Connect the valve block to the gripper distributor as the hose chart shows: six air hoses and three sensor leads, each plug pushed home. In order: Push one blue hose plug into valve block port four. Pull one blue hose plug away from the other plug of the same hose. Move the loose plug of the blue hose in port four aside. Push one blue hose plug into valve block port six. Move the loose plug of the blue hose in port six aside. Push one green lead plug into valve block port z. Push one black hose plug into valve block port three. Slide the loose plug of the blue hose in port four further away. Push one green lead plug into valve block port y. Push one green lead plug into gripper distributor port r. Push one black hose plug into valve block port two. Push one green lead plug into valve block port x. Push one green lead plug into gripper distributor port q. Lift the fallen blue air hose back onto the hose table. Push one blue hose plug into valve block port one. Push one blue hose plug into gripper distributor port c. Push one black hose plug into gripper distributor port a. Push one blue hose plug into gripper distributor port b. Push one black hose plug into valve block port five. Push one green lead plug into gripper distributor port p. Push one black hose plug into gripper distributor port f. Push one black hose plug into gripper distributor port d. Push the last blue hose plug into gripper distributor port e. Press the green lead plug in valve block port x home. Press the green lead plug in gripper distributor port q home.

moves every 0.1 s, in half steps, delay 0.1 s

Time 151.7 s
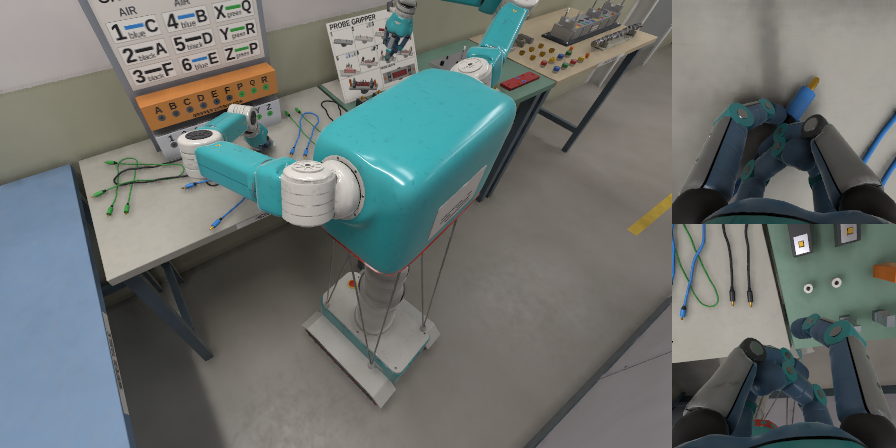C551 R545621527481598509588521458000t500515597i517500623m500485575r483500623e627579511 L435684491510587549518450585000t500485597i507500620m500515575r490500621e424617395

L521436454508534495500
L534438449508542495500r514500492
L548448450506548496500
L560458451506548496500t500492487
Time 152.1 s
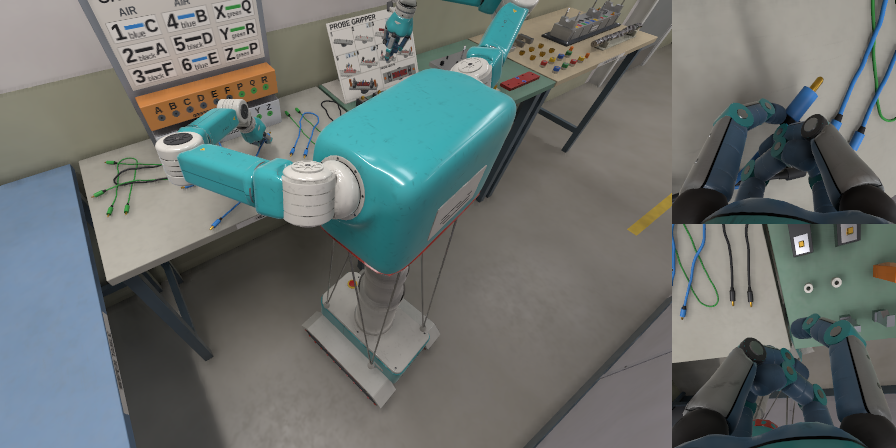C551 R545620527481598509588521458000t500515598i517500623m500484575r483500623e627579511 L439673483523584550535445576000t500484598i507500620m500515575r490500621e418614387

L567468453504548496500
L568478451502550496500
L566492451500550498500
L564504451498550500500
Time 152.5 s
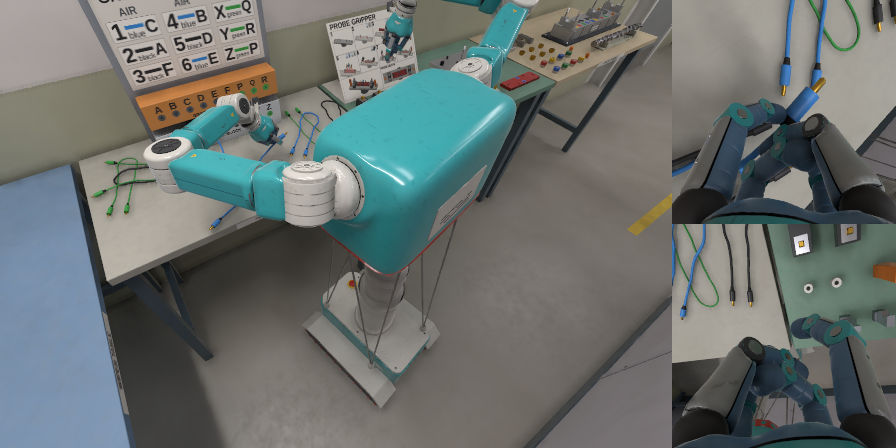C551 R545620527481598509588521458000t500515598i517500623m500484575r483500623e627579511 L456666471544581538561442554000t500484598i507500620m500516575r490500621e416614381

L567516453498550502500
L571526456498546502500e512514521
L574534470496536504500
L577538484496528506500
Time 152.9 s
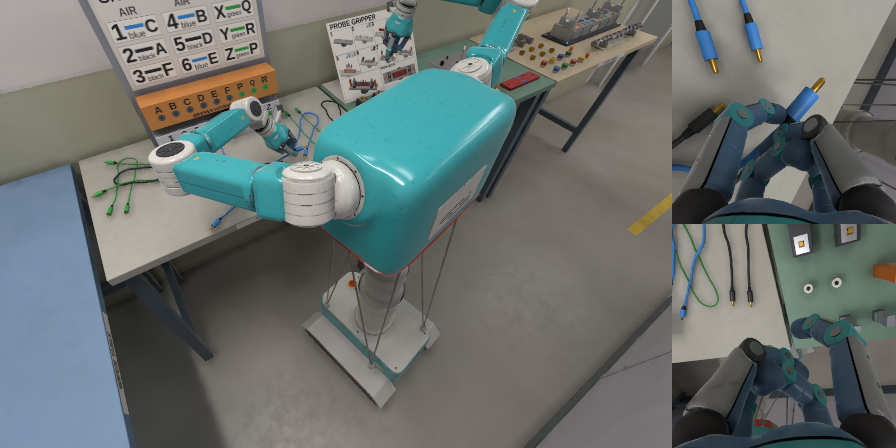C551 R545621527481598509588521458000t500515598i517500623m500484575r483500623e627579511 L469670462553582521576443532000t500485597i507500620m500515575r490500621e417616383

L576540498498520506500
L571540507499512508500
L563536511499508508500
L557528514498506504500
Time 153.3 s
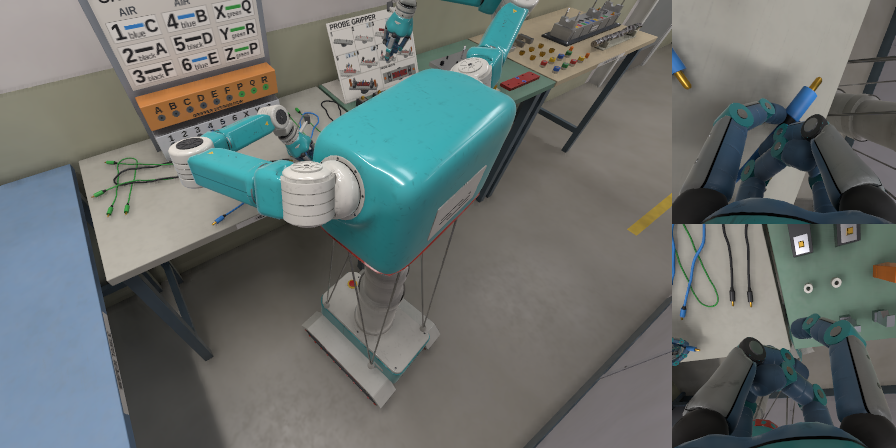C551 R545620527481598509588521458000t500515598i517500623m500484574r483500623e627579511 L486680461550586510584449520000t500484598i507500620m500515575r490500621e425621396

L549522514500504502500
L541518513500504502500
L531512512
L521508508502502500500
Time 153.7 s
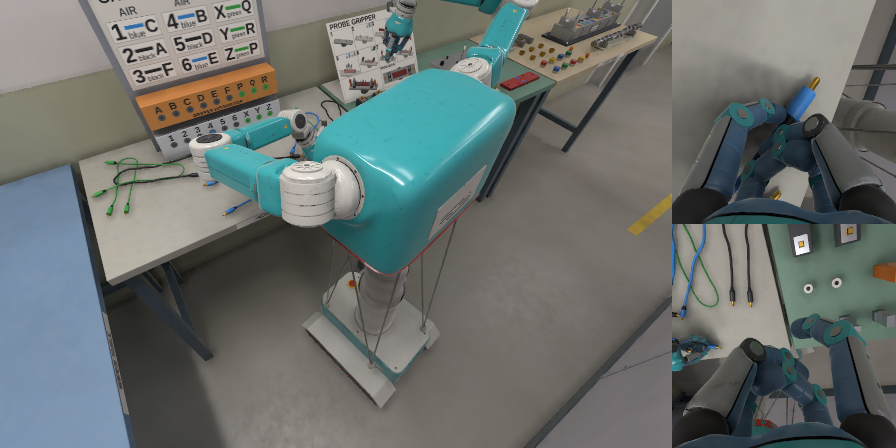C551 R545620527481598509588521458000t500515597i517500623m500485575r483500623e627579511 L496685464549587508585450517000t500484598i507500620m500516575r490500621e431623401

L510504503
Lt500492487
L502504498
hold
Li502500499r499500498
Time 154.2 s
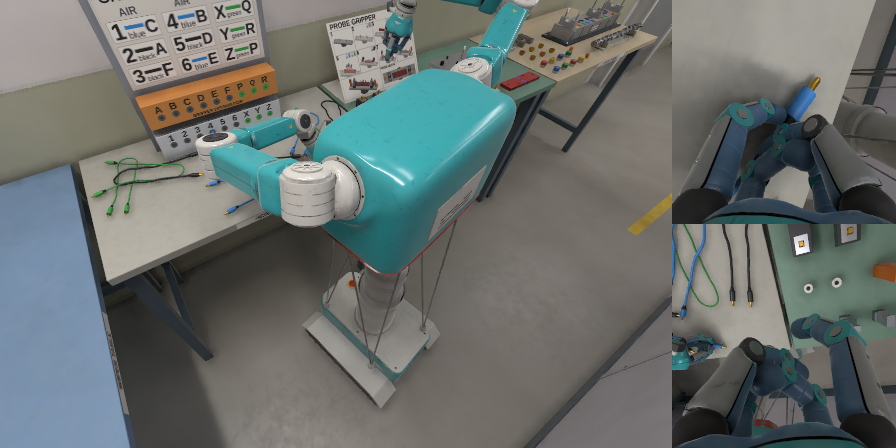C551 R545620527481598509588521458000t500515598i517500623m500484574r483500623e627579511 L498686465549586509585450516000t500485597i506500620m500515575r490500620e432624403

Li507500500r493500500
Li507500500r493500499
Lt500492487i507500499r493500499
Li508500500r493500499
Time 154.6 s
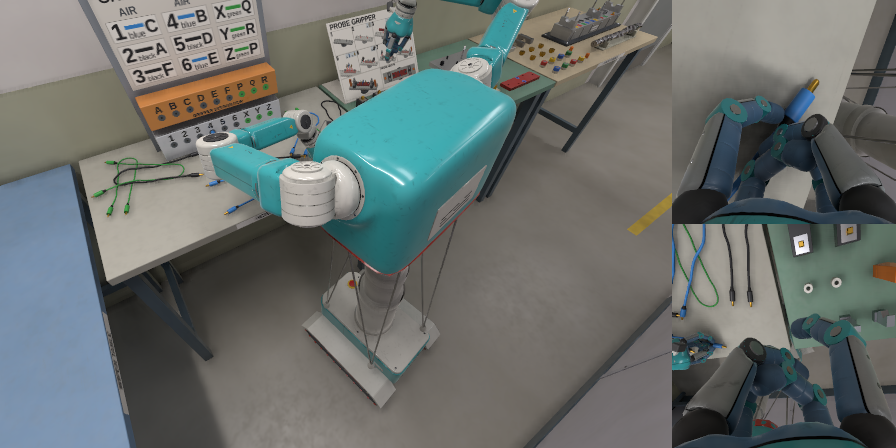C551 R545621527481598509588521458000t500515597i517500623m500485575r483500623e627579511 L498686465550586508585450516000t500484598i511500618m500516575r486500618e432624403

Li510500502r492500500
Lt500492487i514500505r490500502
Li511500505r492500504
Li507500504r499500503
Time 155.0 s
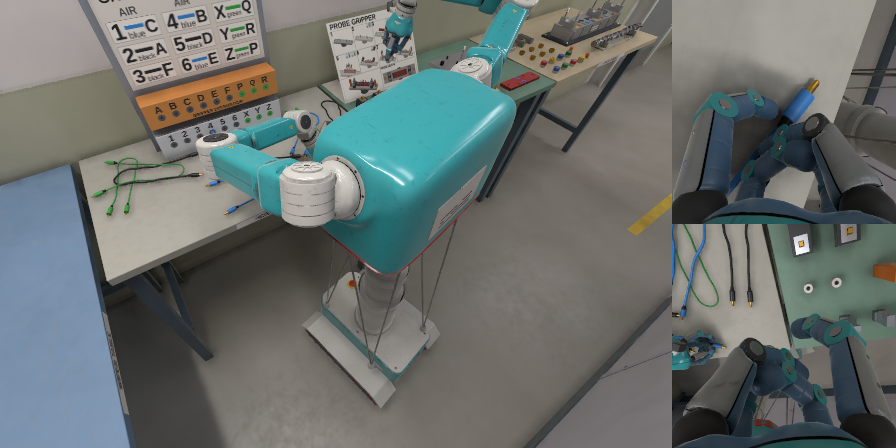C551 R545620527481598509588521458000t500516598i517500623m500484575r483500623e627579511 L498686465550586509585450516000t500484598i517500618m500516574r478500618e432624403

Li501500503r507500501
Li497500502r507500502
Li493500501r507500501
Li493500500r508500499
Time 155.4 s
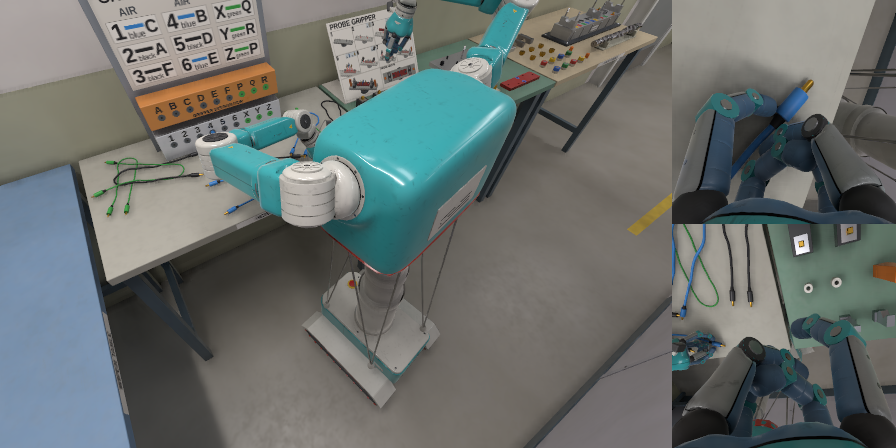C551 R545620527481598509588521458000t500515598i517500623m500484574r483500623e627579511 L498686465550586509585450516000t500485597i516500621m500516575r483500621e432624403

Li494500500r507500498
hold
Li508500501r493500499
Li508500500
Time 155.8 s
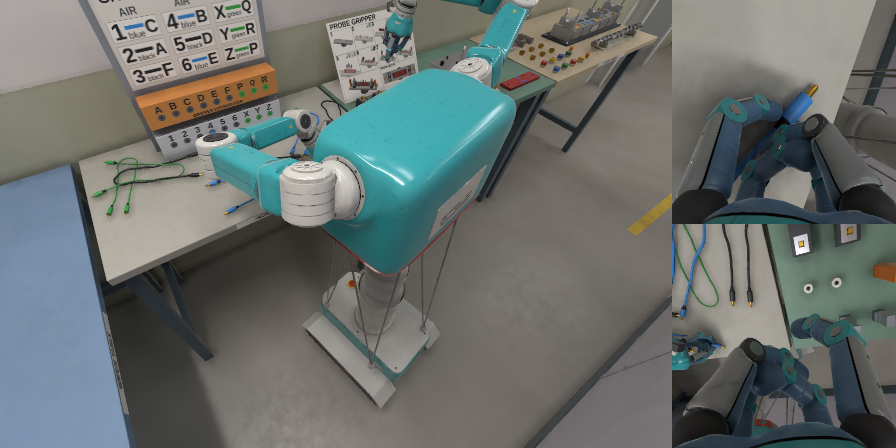C551 R545621527481598509588521458000t500515598i517500623m500484575r483500623e627579511 L498686465550586509585450516000t500484598i511500620m500516575r487500620e432624403

Lt500492487r493500499
Li511500502r495500500
Li512500504r497500501
Li510500505r499500503
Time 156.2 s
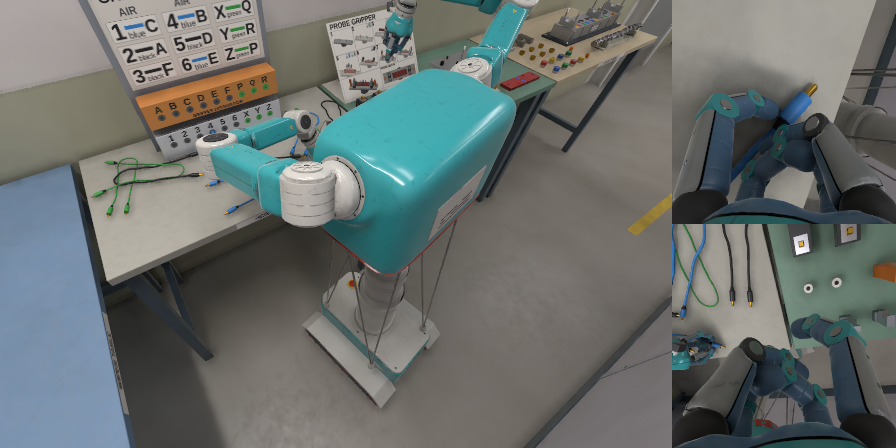C551 R545620527481598509588521458000t500515598i517500623m500484574r483500623e627579511 L498686465550586509585450516000t500485598i516500618m500516575r480500618e432624403

Li504500503r503500502
Li499500502r506500501
Li495500501r507500500
R488506495500490502500 L496496498
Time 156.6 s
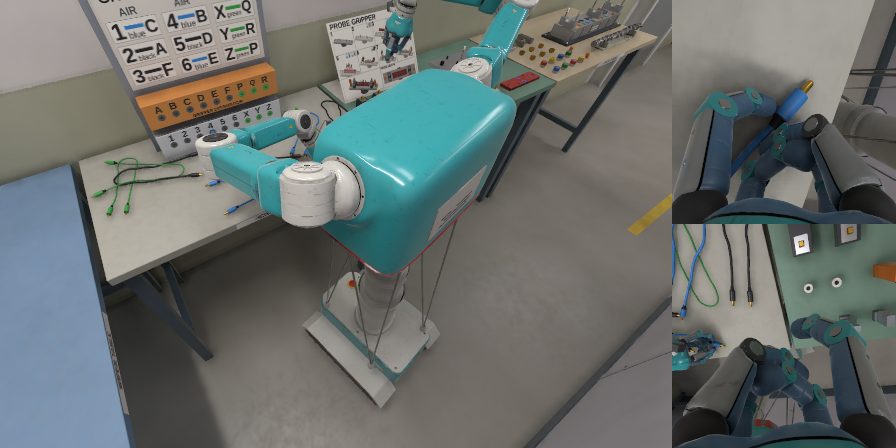C551 R545620527481598509588521458000t500515597i517500623m500484575r483500623e627579511 L498686465550586509585450516000t500484598i517500620m500516575r483500620e432624403

R467518489502478504500 L490484495i499500501r498500499
R444530480502464506500 L475466490498494500500i501500501
R428540474503450508500 L458448479498486502500i501500501r497500501
R442532480500460506500 L460456479500486502500i500500502r500500503
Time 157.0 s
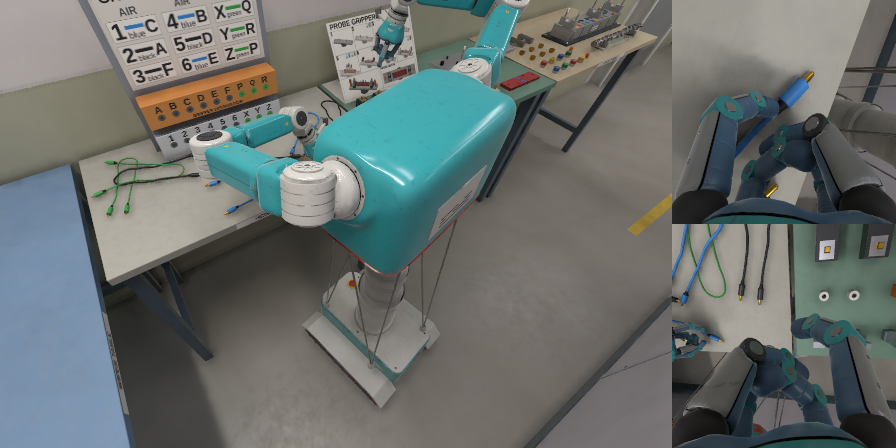C551 R534627523475597505595525482000t500516598i517500623m500484574r483500623e620583516 L493679463548587510584451521000t500485599i515500621m500516574r483500619e428620399

R475512490500484504500 Lr503500502
Lr502500502
hold
R502496500500500500500 Lr500500501
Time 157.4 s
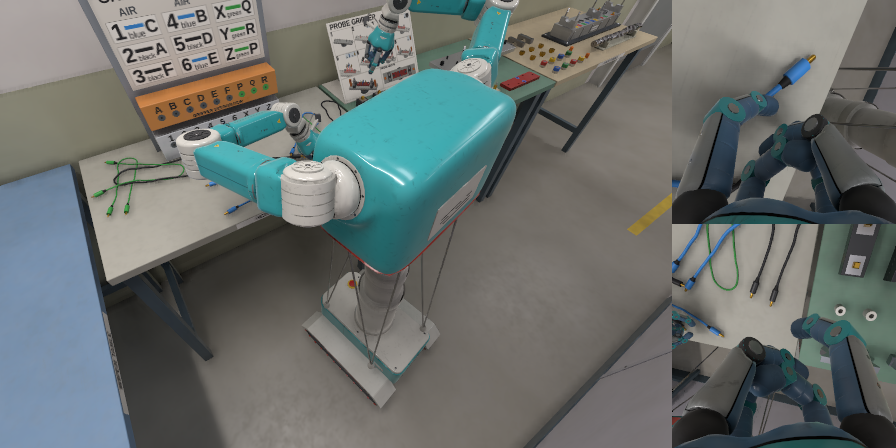C551 R531629522473596503596527489000t500515598i517500623m500484574r483500623e618584518 L491677462548587512584451523000t500485598i515500623m500516575r485500622e425618397

L500498498
hold
R498500498500498500500 L498494496500498500500
R469516488500478504500 L472474478500484502500
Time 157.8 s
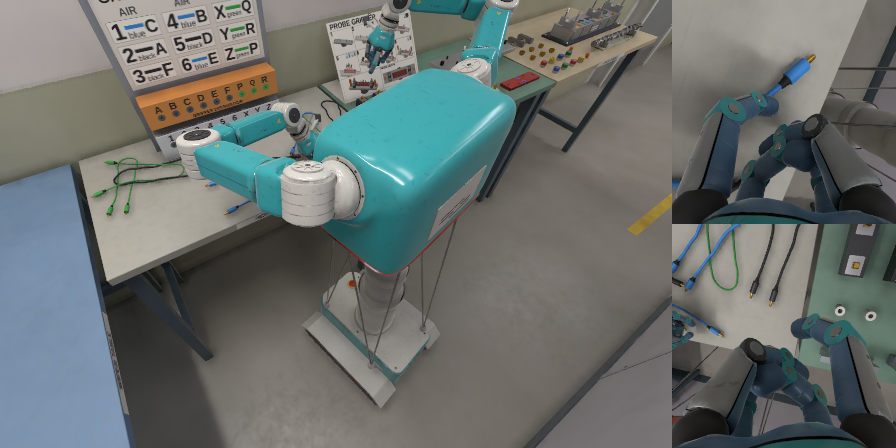C551 R531629522473596503596527490000t500515598i517500623m500484575r483500623e618584518 L490677461548587512584451523000t500484598i515500623m500516575r485500623e425618397

R436536477501456508500 L441448458498468506500
R419544470499446508500 L419438444497456508500
R415546470499444510500 L415438436497452508500
R416548472499442510500 L415440434494450506500
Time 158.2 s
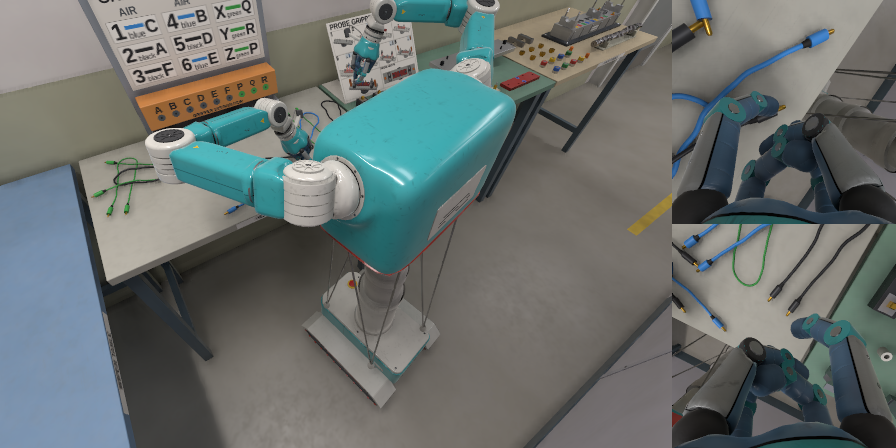C551 R516637517470595492593531520000t500516598i517500623m500484574r483500623e608590522 L477667452539589522577455545000t500485598i515500623m500516575r485500623e417610385

R416546472497442510500 L413440435492448507500
R414546473495444510500 L411440435492448507500
R414546473495444510500 L413440435492450507500
R414546473495442508500 L415440434492450505500e500446402
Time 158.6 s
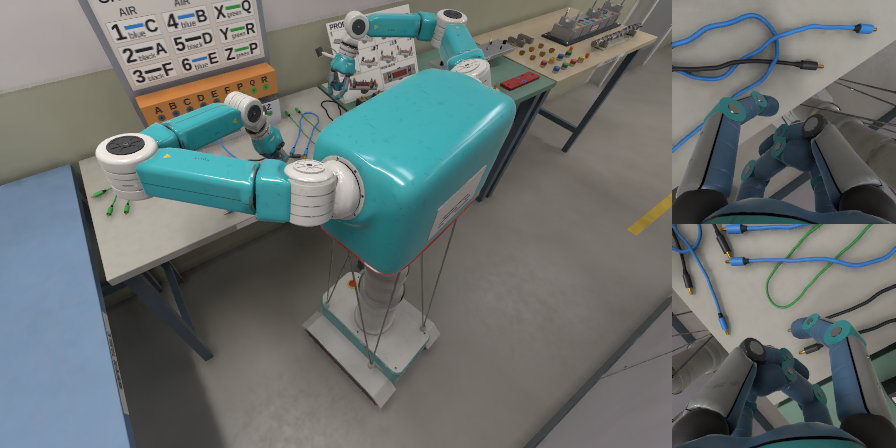C551 R495649509470592474570540560000t500515597i517500623m500484575r483500623e584604527 L454653436522592531553462576000t500484598i515500623m500516575r485500623e410594356

R414546473494442506500 L413440437492448505500e509446405
R414546473492442507500 L413440437490448505500e515452411
R412548473492444507500 L413440437490450503500
R418550472492448507500 L415442436490450501500
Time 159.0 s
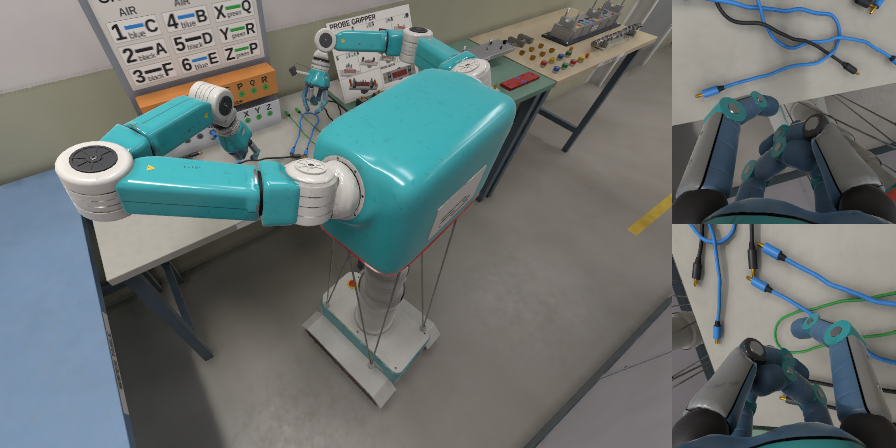C551 R478659503480589459541545579000t500516598i517500623m500484574r483500623e566611523 L437641424508594532524467591000t500484598i515500623m500516574r485500623e412586341

R426554474492452507500 L415442438490450501500
R446558476496466504500 L415442438490450501500
R470560478498482502500 L413440439490450501500
R487550485500492502500 L417442436490452501500
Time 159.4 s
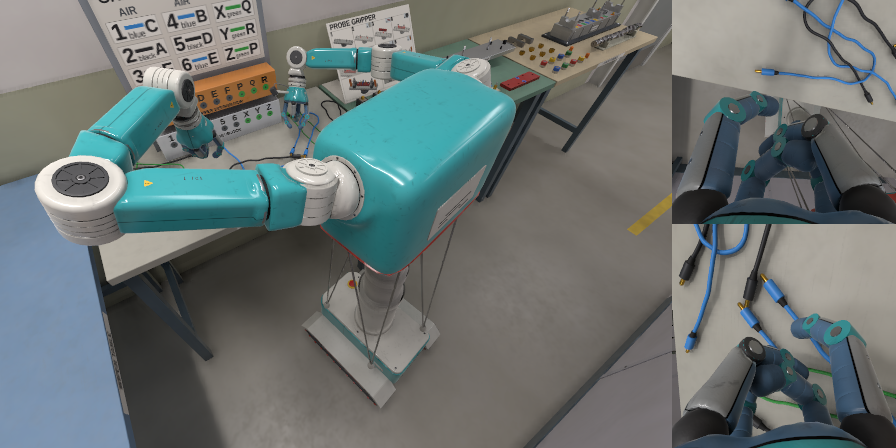C551 R464673497493586450513550585000t500515598i517500623m500484574r483500623e540620509 L416628408496597525483475595000t500485598i515500623m500516575r485500623e418579323

R497536490 L421446436492454499500
R500516496 L443462440494468498500
R500504498 L470478450496484500500
L490490469498494500500
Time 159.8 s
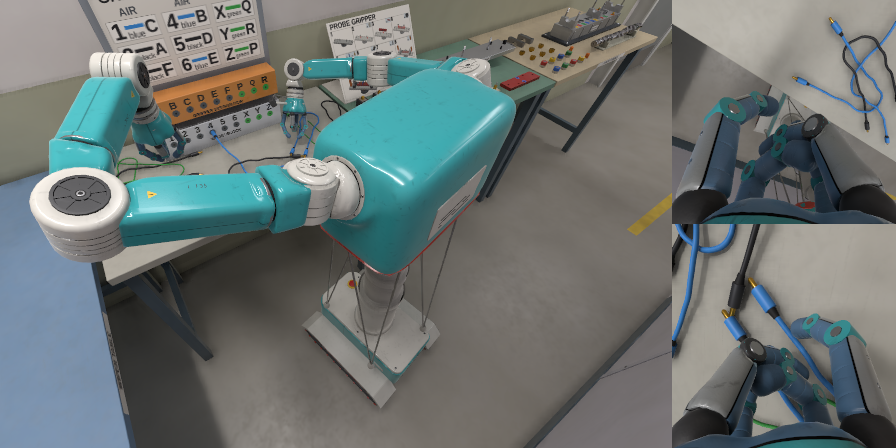C551 R463679495493587450512550586000t500515598i517500623m500484574r483500623e538622507 L403620396492598519461479590000t500484598i515500623m500516575r485500623e421578317

hold
hold
hold
R502496498
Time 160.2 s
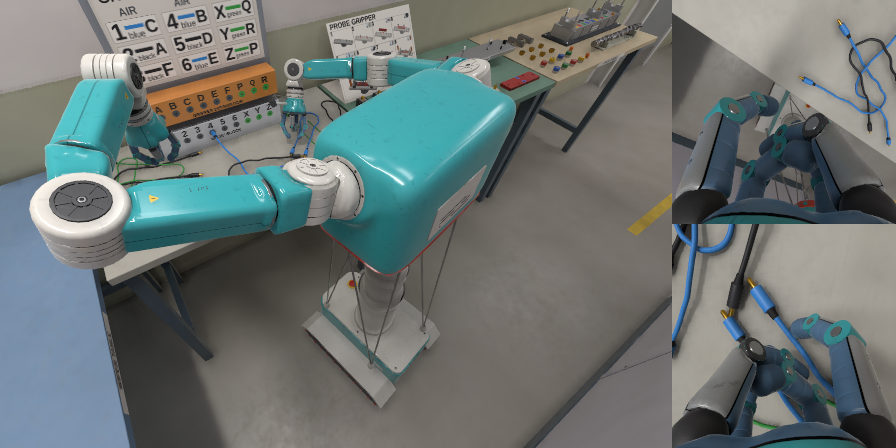C551 R463679495493587451512550586000t500516598i517500623m500484574r483500623e538622507 L403619394492598519459480589000t500485598i515500623m500516574r485500623e423578315

R502498494500502500500
R501502492
R501504490500504500500
R501504490
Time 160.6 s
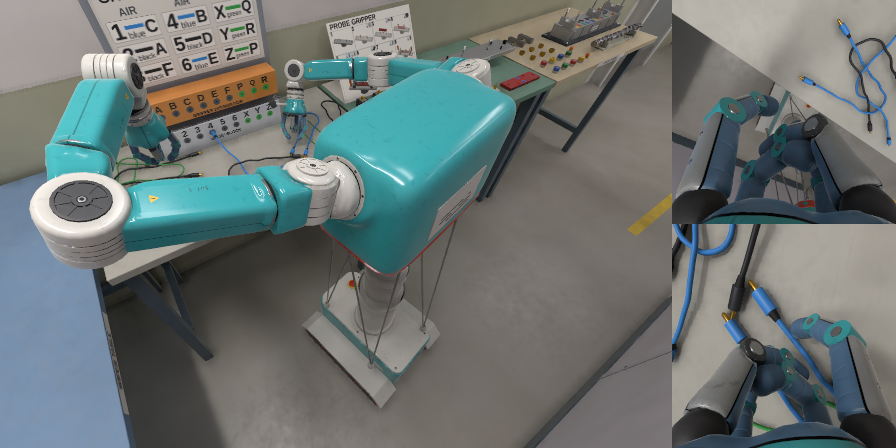C551 R463680494492587451514550586000t500515597i517500623m500484574r483500623e539623508 L403620394492598519459480589000t500484598i515500623m500516575r485500623e423578315

R503502490500504498500
R503502488500504498500
R501504490500504500500
R501504490500504500500
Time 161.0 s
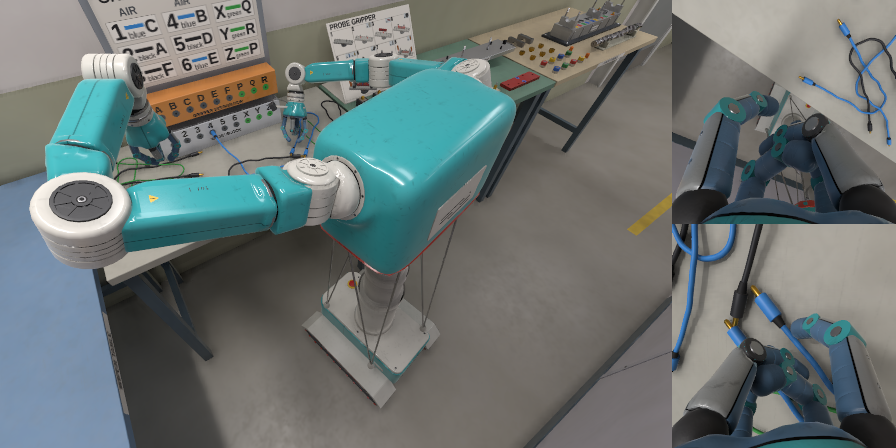C551 R464681492491587451516550585000t500516598i517500623m500484574r483500623e540624508 L403620394492598519459480589000t500484598i515500623m500516574r485500623e423578315

R501504490500504500500
R501504490
R501504490500502500500
R501504492500504500500
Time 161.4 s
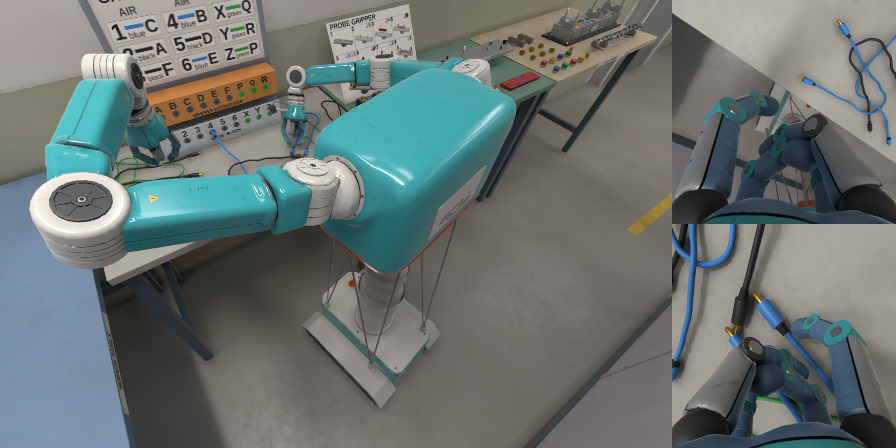C551 R464682490490586451518550585000t500515598i517500623m500484574r483500623e541625508 L403619394492598519459480589000t500484597i515500623m500516575r485500623e423578315

R499506492
R499506492
R499506492
R502508494
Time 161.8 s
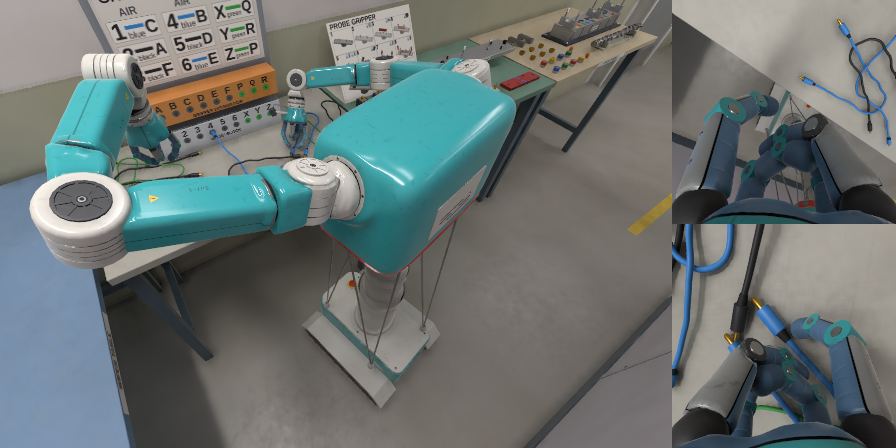C551 R463684488489586451519550584000t500515598i517500623m500484574r483500623e541626508 L403620394492598519459480589000t500484598i515500623m500516574r485500623e423578315

R504508496
R504508496
R504508496
R502496498
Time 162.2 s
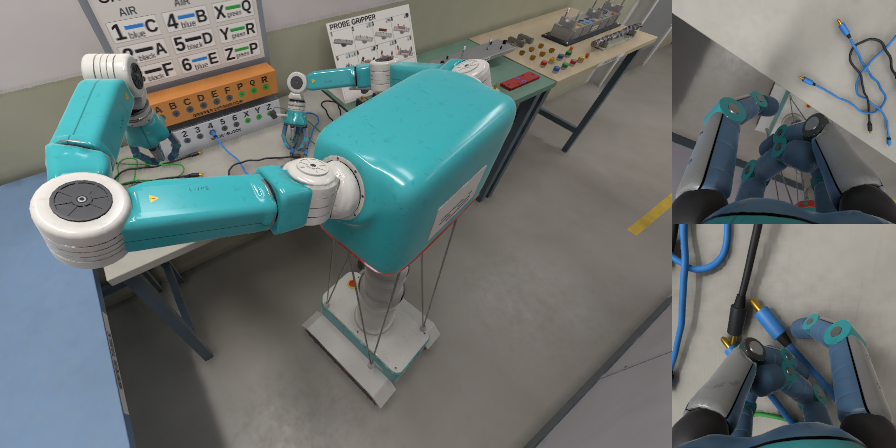C551 R464686488489586451519550584000t500516598i517500623m500484574r483500623e541627508 L403619394492598519459479589000t500485598i515500623m500516574r485500623e423578315

R500496500
hold
hold
hold
hold
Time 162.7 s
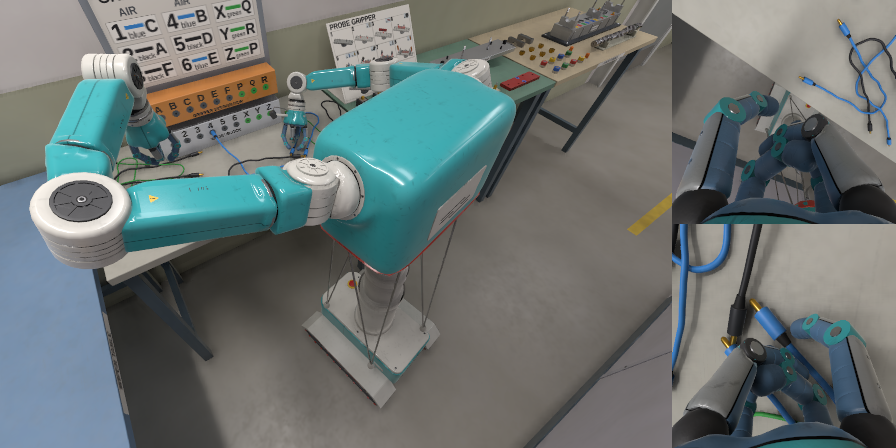C551 R463686488489586451519550584000t500515598i517500623m500484574r483500623e541627508 L403619394492598519459480589000t500484598i515500623m500516574r485500623e423578315

R502506498
R502512498
R502512498
hold
Ri501500501r500500501
Ri502500502r501500502
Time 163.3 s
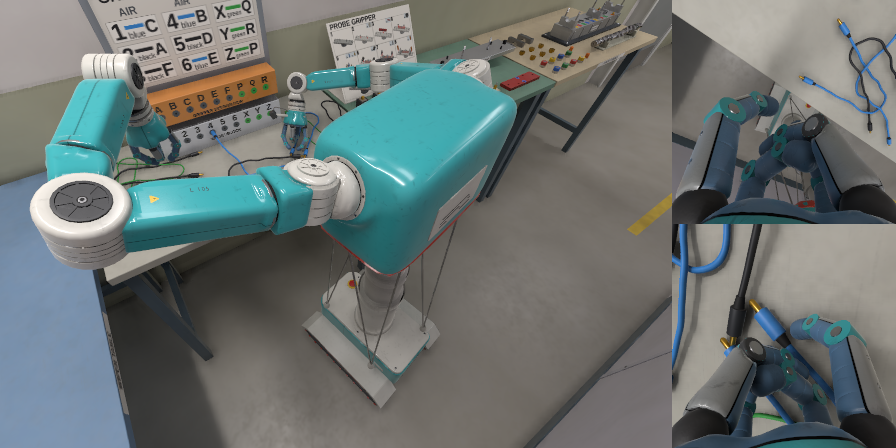C551 R463686488489586451519551584000t500515598i516500623m500484574r483500623e541627507 L403619394491598519459479589000t500484597i515500623m500516575r485500623e423578315

Ri493500500r507500500
Ri490500498r510500498
Ri489500496r511500496
Ri495500498r505500498
R504510500i502500501r500500501
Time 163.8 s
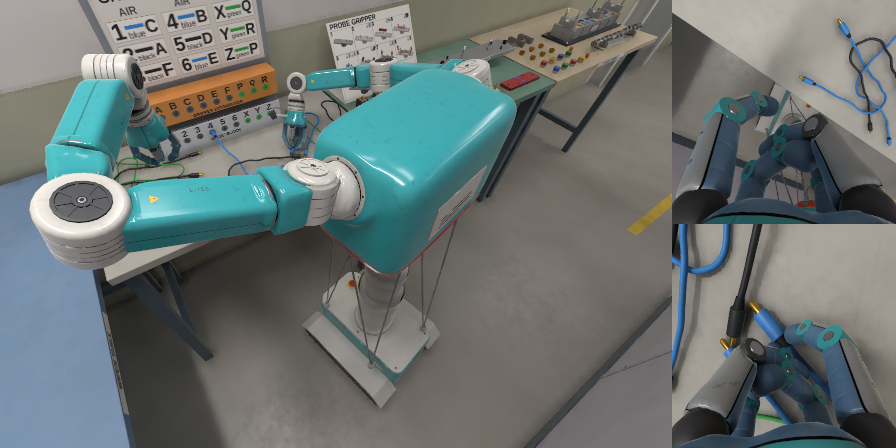C551 R463686488489586451519551584000t500515597i509500621m500484574r490500621e541627507 L403620394492598519459479589000t500484598i515500623m500516574r485500623e423578315

Ri504500503r499500502
Ri506501503r498501502
hold
hold
